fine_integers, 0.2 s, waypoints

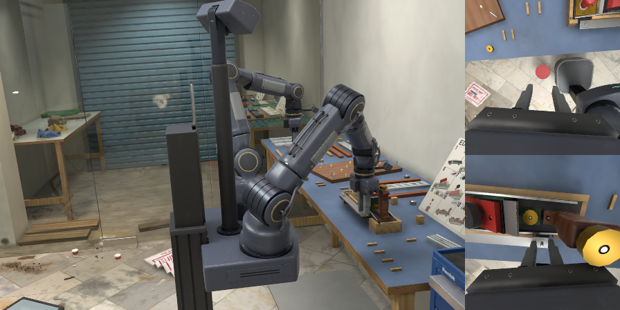R 445 47 922, 0 0 -100, 15 -99 0, 23. L 301 411 1085, 1 0 -100, -17 -99 0, 39. Base. Camera -147 -1337 1499, 10 97 -24, 99 -12 -6
44494,4730,92227,31312,2439,-34,2280,30052,41065,108542,31260,-2691,94,3947,0,0,0

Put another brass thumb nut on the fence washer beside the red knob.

41121,-5950,97769,31307,2378,143,2281,35326,51986,100473,31301,2740,37,4081,-16,2,0
